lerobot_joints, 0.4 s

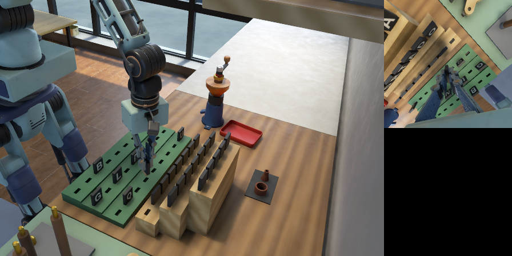R joints 8 41 -3 98 3 42 18, 536 -90 154, -1 1 -100, -51 -86 0, 8. Torso joints 428. Base. Camera 868 -623 714, -30 76 -58, 91 42 7
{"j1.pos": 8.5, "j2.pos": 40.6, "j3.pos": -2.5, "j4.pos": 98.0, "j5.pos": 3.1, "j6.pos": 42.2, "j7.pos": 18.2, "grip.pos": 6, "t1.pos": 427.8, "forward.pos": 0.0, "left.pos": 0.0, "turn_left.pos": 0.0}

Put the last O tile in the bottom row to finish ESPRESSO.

{"j1.pos": 5.8, "j2.pos": 47.7, "j3.pos": -14.5, "j4.pos": 85.5, "j5.pos": 14.6, "j6.pos": 48.8, "j7.pos": 53.6, "grip.pos": 0, "t1.pos": 427.9, "forward.pos": 0.0, "left.pos": 0.0, "turn_left.pos": 0.0}
